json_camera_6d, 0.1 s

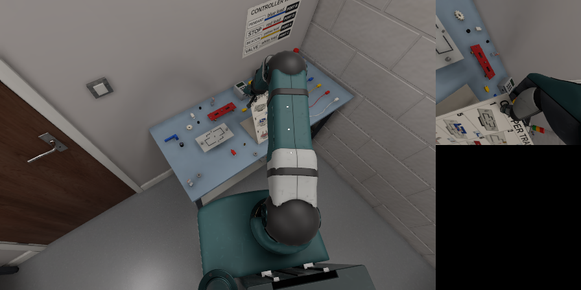R 196 -242 1092, 44 34 83, -54 -63 55, 0, tips 15 42 123, 17 53 125, 6 45 63. Base. Camera 1091, 0 -49 -87
{"arm": {"position": [0.196, -0.242, 1.092], "rotation": [-0.713, 0.695, 0.093, -0.545, -0.632, 0.551], "gripper": 0.000, "thumb": [0.015, 0.042, 0.123], "index": [0.017, 0.053, 0.125], "middle": [0.006, 0.045, 0.063]}, "base": [0.000, 0.000, 0.000]}

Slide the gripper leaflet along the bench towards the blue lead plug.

{"arm": {"position": [0.205, -0.248, 1.094], "rotation": [-0.708, 0.698, 0.102, -0.544, -0.632, 0.552], "gripper": 0.000, "thumb": [0.020, 0.073, 0.106], "index": [0.023, 0.020, 0.105], "middle": [0.006, 0.045, 0.063]}, "base": [0.000, 0.000, 0.000]}
